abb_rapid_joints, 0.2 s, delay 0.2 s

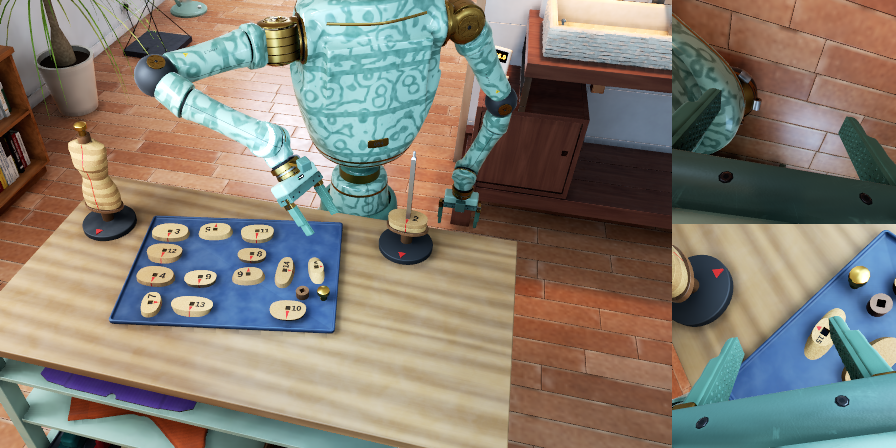R joints 107 74 -123 131 -136 39 24, 443 -238 957, 50 41 -76, 62 -78 -1, 80. L joints 7 38 -103 54 -18 -22 100, 12 358 462, 0 0 -100, 47 88 0, 110. Torso joints 337. Base. Camera 1489 -498 1862, -73 21 -65, 27 96 0
T_ROB_R: MoveAbsJ [106.9,74.5,-123.2,130.6,-135.8,39.0,23.9], vmax, fine, tool0;
T_ROB_R: g_MoveTo 80.0;
T_ROB_L: MoveAbsJ [7.4,37.6,-103.0,54.4,-17.8,-21.7,99.8], vmax, fine, tool0;
T_ROB_L: g_MoveTo 110.0;
Set_torso [336.5];
Set_base [0.0,0.0,0.0];

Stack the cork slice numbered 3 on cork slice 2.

T_ROB_R: MoveAbsJ [104.2,89.2,-122.1,122.9,-127.7,35.4,13.3], vmax, fine, tool0;
T_ROB_R: g_MoveTo 86.0;
T_ROB_L: MoveAbsJ [7.4,37.6,-103.1,54.4,-17.7,-21.7,99.7], vmax, fine, tool0;
Set_base [0.0,-0.1,0.0];
